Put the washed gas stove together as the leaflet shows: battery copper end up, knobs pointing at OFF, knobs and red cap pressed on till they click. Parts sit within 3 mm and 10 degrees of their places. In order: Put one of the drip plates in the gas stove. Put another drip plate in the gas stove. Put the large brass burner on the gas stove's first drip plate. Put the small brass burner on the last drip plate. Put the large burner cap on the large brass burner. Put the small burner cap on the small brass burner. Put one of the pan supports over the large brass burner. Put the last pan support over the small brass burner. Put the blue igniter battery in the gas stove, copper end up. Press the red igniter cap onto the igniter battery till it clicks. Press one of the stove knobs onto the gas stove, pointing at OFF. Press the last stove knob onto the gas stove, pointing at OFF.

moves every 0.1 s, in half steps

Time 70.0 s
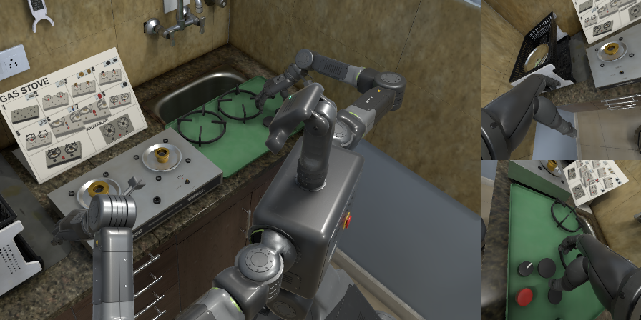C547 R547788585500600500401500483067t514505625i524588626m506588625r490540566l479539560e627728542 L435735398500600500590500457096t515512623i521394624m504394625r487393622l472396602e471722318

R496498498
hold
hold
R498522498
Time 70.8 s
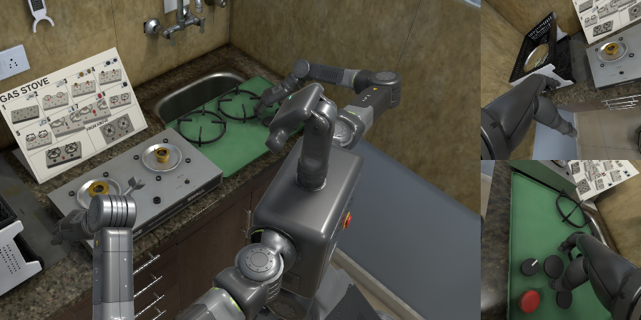C547 R547800584500600500401500483067t515505625i524588626m506588625r490540566l479539560e625728544 L435735398500600500590500457096t515512623i521394624m504394625r487393622l472396602e471722318

R498530500
R498514500
hold
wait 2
Rt501504500i500496500m500495500
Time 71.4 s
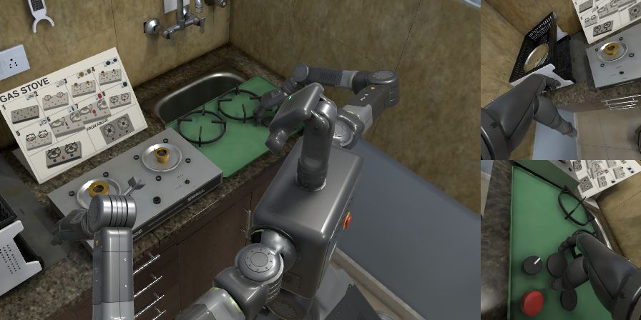C547 R547803585500600500401500483067t514505625i524588626m506588625r490540566l479539560e624728544 L435735398500600500590500457096t515512623i521394624m504394625r487393622l472396602e471722318

hold
Rt500504500i500496500m500495500
Rt500504500i500496500m500495500
Rt500504500i500496500m500495500
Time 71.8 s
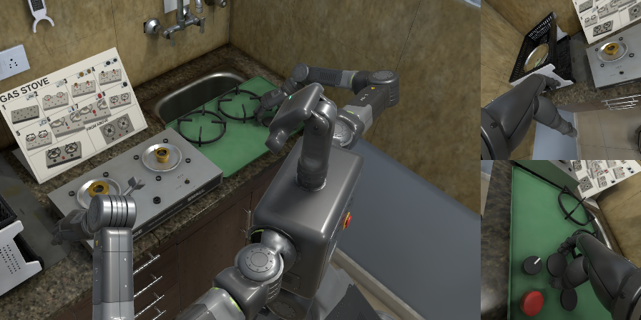C547 R547803585500600500401500483058t515510625i524583626m506582625r490540566l479539560e624728544 L435735398500600500590500457096t515512623i521394624m504394625r487393622l472396602e471722318

Rt500504500i500495500m500495500
Rt500504500i500495500m500495500
Rt500499500i500495500m500498500
Rt500501500i500499500m500499500
Rt500508499i500497499m500497499r500500499l500500499
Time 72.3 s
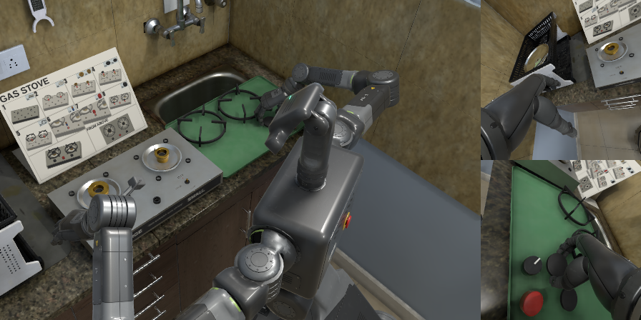C547 R547803585500600500401500483051t515511625i524578626m506578626r490540566l479539560e624728544 L435735398500600500590500457096t515512623i521394624m504394625r487393622l472396602e471722318

Rt501515498i499495499m500494498r500500497l500500497
Rt501519498i499492499m500492498l501500497
Rr500500497
R498496498t501518498i499490499m500490498r500500497l501501497
R498484498t501518497
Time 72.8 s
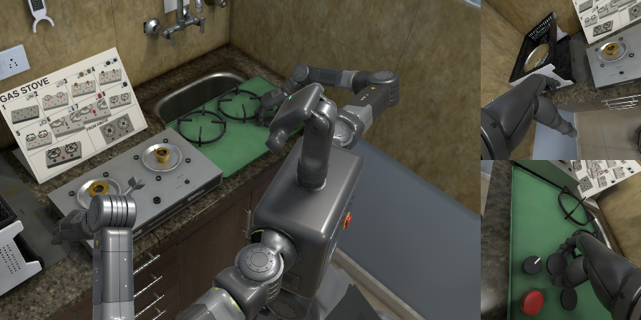C547 R547803585500600500401500483048t515514624i524578625m506577625r490540563l479539557e624728544 L435735398500600500590500457096t515512623i521394624m504394625r487393622l472396602e471722318

R498462498r500500497l500500498e509506489
R487444489m500491498r500500497l500500498
R466432473500502500500
R444438452
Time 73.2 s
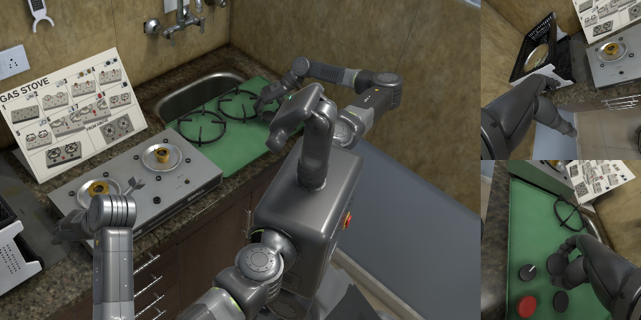C547 R545794583500600500401500484048t515514624i523577625m506577625r490540559l479539554e626728543 L435735398500600500590500457096t515512623i521394624m504394625r487393622l472396602e471722318

R425452438500504500500r500501498l500501498
R416466432
R414476429498502500500
R412480429498504500500r499501499l500501499
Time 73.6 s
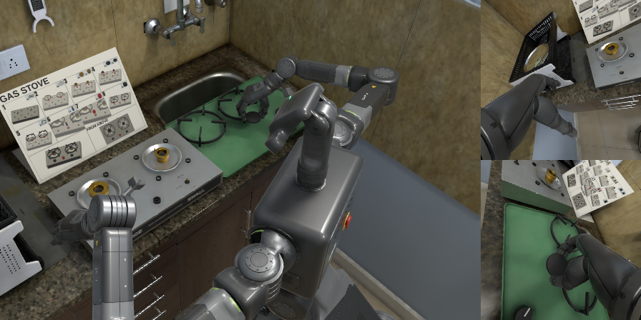C547 R529785570500600500401500486048t515514624i523577625m506577625r491541557l479540552e621726546 L435735398500600500590500457096t515512623i521394624m504394625r487393622l472396602e471722318

R412482427
R414480427500504500500
R414480429r500502499
R414482429500504502500
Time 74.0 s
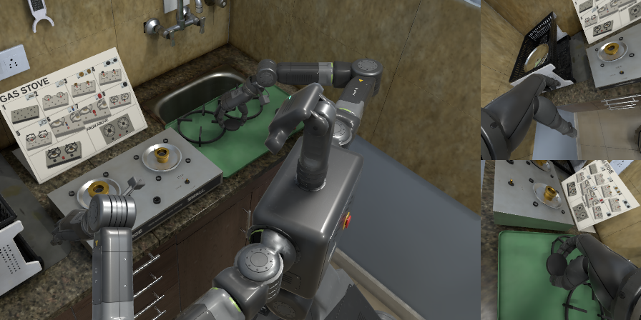C547 R511782555500600500401500488048t515514624i523577625m506577625r490541556l478541551e609725553 L435735398500600500590500457096t515512623i521394624m504394625r487393622l472396602e471722318

R414482429
R416482426500502500500e408486527
R414482427500504500500e402478524
R414480427
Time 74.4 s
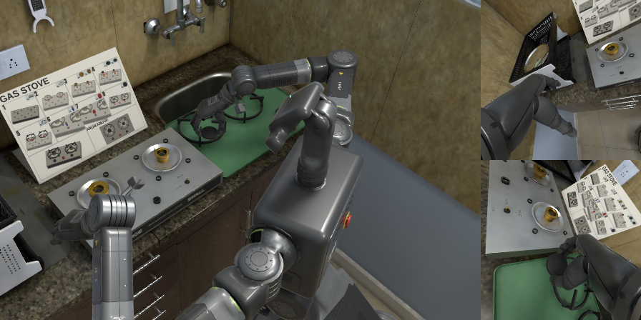C547 R493778540500600500400500490048t515514624i523577625m506577625r490543556l478541551e590722559 L435735398500600500590500457096t515512623i521394624m504394625r487393622l472396602e471722318

R416482428500504500500
R416480428
R416482428500504502500
R416482428500504502500e390480485
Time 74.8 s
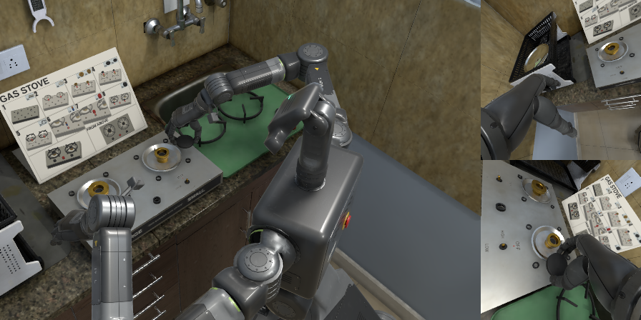C547 R472775523500600500400500493048t515514624i523577625m506577625r490543556l478541551e567719560 L435735398500600500590500457096t515512623i521394624m504394625r487393622l472396602e471722318

R416480428
R416478428500502500500
R416482428500504500500
R416482428500504502500
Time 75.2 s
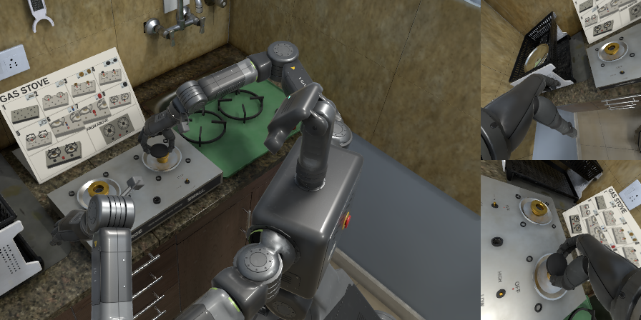C547 R454771508501600500400501495048t515514624i523577625m506577625r490543556l478541551e543716553 L435735398500600500590500457096t515512623i521394624m504394625r487393622l472396602e471722318

R418482428500504502500e403484445
R418480428
R418478428500502502500
R420484430500504502500
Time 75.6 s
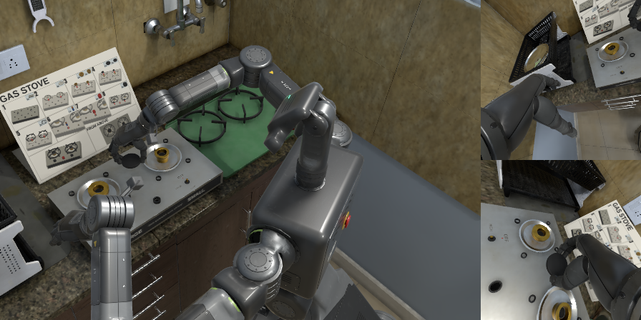C547 R435768492501600500400501497048t515514624i523577625m506577625r490543556l478541551e523714541 L435736398500600500590500457096t515512623i521394624m504394625r487393622l472396602e471722318

R420488430500504502500
R427496438e432502423
R438506447500502502500e444502428
R455520461
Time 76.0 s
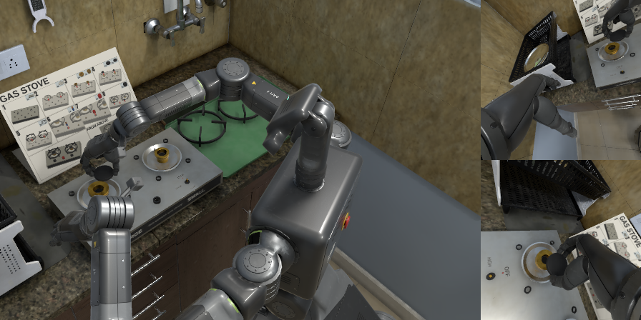C547 R419768478501600500400501500048t515514624i523577625m506577625r490543556l478541551e508714525 L434736398500600500590500457096t515512623i521394624m504394625r487393622l472396602e471722318

R476532480500502502500
R494536494
R500526502
R502512502
